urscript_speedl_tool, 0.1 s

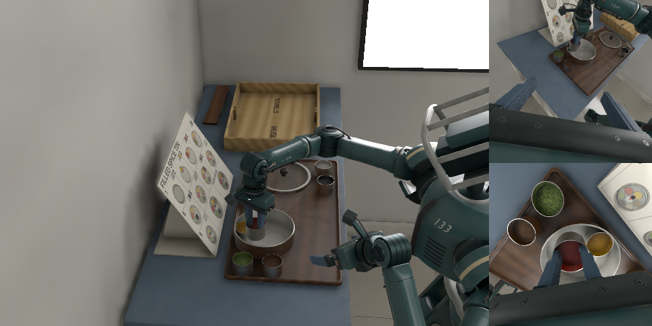R -1 1144 1352, 0 100 0, -77 0 63, 31. L 184 952 1028, -41 60 68, 85 0 52, 110. Base. Camera 1257, -2 57 82, 100 3 0

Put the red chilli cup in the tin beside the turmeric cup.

speedl(in_tool([-0.006, 0.005, 0.088, 0.00, 0.00, 0.00]), a=5) # right
rq_move(175) # right
speedl(in_tool([0.000, 0.000, 0.000, 0.00, 0.00, 0.00]), a=5) # left
rq_move(0) # left
set_base([0.000, 0.000, 0.00])
